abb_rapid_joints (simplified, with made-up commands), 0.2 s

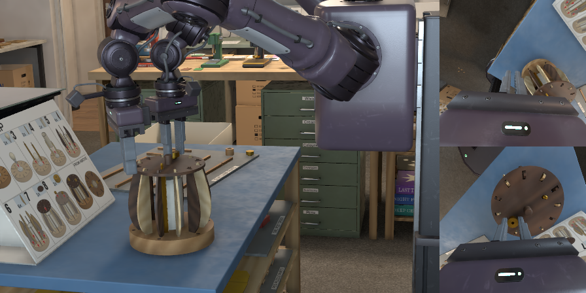R joints 136 6 -133 104 -44 36 -140, 454 -25 193, 0 0 -100, 56 83 0, 23. L joints 129 44 -124 108 -74 27 3, 464 211 220, -2 -6 -100, 54 -84 4, 8. Torso joints 772. Base. Camera -27 1445 574, 24 -94 -24, -97 -24 -4
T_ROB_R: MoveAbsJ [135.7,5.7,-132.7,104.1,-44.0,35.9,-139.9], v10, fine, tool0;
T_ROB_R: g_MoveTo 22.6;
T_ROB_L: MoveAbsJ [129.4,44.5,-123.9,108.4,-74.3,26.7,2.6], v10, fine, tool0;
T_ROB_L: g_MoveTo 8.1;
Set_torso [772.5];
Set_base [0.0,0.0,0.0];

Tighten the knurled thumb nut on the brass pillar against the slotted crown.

T_ROB_R: MoveAbsJ [133.5,7.3,-130.0,103.5,-48.3,34.8,-124.5], v60, fine, tool0;
T_ROB_R: g_MoveTo 16.6;
T_ROB_L: g_MoveTo 9.0;
Set_base [0.0,0.1,0.0];
